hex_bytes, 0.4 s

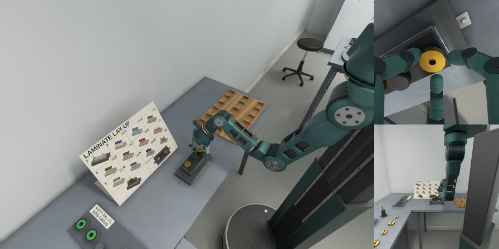R 66 851 637, -1 100 0, 99 1 -12, 36, tips 0 -29 153, 22 13 151, -20 12 152. Base. Camera 934, -1 72 69, 100 1 0

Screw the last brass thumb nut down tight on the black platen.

90D8667FF800800800BBC8007F07FB8008008007ED80D7FE800800800
